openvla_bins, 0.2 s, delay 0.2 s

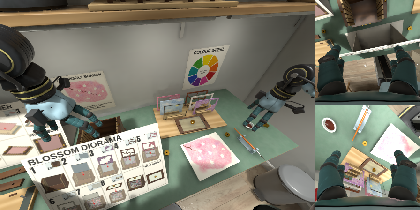R 435 54 513, -10 67 73, -63 53 -57, 112, tips 19 -66 131, 19 66 131, -19 66 131, -19 -66 131. L -244 74 327, 0 71 70, 100 -7 7, 112, tips 19 66 131, 19 -66 131, -19 -66 131, -19 66 131. Base. Head -6 45. Camera 1408, 0 -71 -70

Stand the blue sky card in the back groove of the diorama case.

128 127 130 127 126 120 255 128 128 128 128 128 128 128 128 128 128 128 128 128 128 128 128 128 128 255 128 128 128 128 128 128 128 128 128 128 128 128 128 128 128 128 128
